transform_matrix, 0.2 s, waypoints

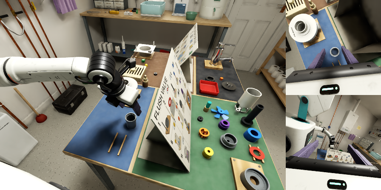R 271 -199 453, 19 98 -7, 95 -16 27, 128. L 460 209 110, 36 -6 -93, -17 -98 -1, 70. Base. Camera 147 30 525, 68 27 -69, 37 -93 0
right matrix: -0.249 0.950 0.188 0.271 0.116 -0.163 0.980 -0.199 0.962 0.266 -0.069 0.453; gripper: 0.128
left matrix: 0.918 -0.173 0.357 0.460 -0.164 -0.985 -0.058 0.209 0.362 -0.005 -0.932 0.110; gripper: 0.070
base: 0.000 0.000 0.000

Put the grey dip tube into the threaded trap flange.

right matrix: -0.249 0.950 0.188 0.271 0.116 -0.164 0.980 -0.199 0.961 0.266 -0.070 0.453
left matrix: 0.919 -0.175 0.353 0.460 -0.164 -0.985 -0.060 0.209 0.358 -0.002 -0.934 0.102
